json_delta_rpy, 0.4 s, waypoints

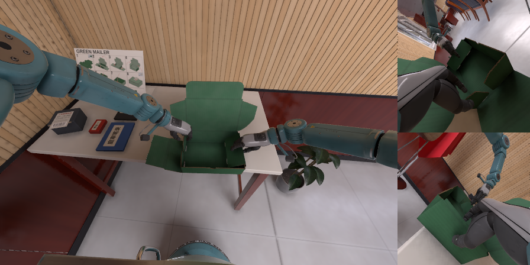R 507 -148 841, 17 37 -91, -7 93 36, 22, tips 15 21 125, 15 73 126, 7 43 70. L 536 91 869, 23 1 -97, -2 100 0, 12, tips 15 -28 125, 15 -66 126, 6 -44 74. Base. Head 3 49. Camera 147 4 1358, 66 3 -75, 5 -100 0

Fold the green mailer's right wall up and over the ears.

{"right": {"position": {"x": 0.2, "y": 0.0, "z": -0.8}, "grip": 0.20, "thumb": {"thumb_x": 0.2, "thumb_y": 1.8, "thumb_z": -0.2}, "index": {"index_x": 0.0, "index_y": -2.0, "index_z": 0.0}, "middle": {"middle_x": 0.0, "middle_y": -0.1, "middle_z": 0.0}}, "left": {"position": {"x": 0.2, "y": -1.3, "z": -18.0}, "grip": 0.03, "thumb": {"thumb_x": 0.1, "thumb_y": -4.3, "thumb_z": 0.0}, "index": {"index_x": 0.1, "index_y": 4.3, "index_z": 0.0}, "middle": {"middle_x": 0.0, "middle_y": 1.0, "middle_z": 0.0}}, "head": {"pan": 0.0, "tilt": -0.1}}
